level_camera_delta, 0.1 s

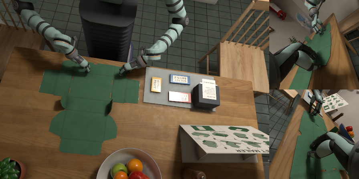R -159 961 467, 2 100 -2, 82 -3 -57, 16, tips 12 25 105, 18 53 105, 3 54 105. L 58 958 452, -31 94 -14, 85 34 40, 21, tips 9 -21 104, 18 -54 105, 3 -54 105. Base. Camera 977, 12 93 34, 99 -12 0

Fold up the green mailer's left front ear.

R499511500500500499501t500499500i500500499m500500500 L497493500500500501486t506495500i500500500m500500500 B500500500
